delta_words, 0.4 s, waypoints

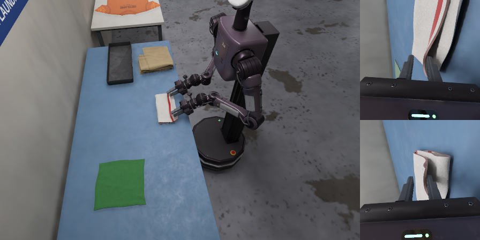R -74 1054 1036, -87 48 -15, 47 88 9, 26. L -40 1054 851, -86 48 -17, 47 88 9, 26. Base. Camera 1105, 0 80 60, 100 0 0

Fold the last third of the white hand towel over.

R right 18 up 11 away 3 L right 18 up 10 away 4 tipaway 0 B500500500
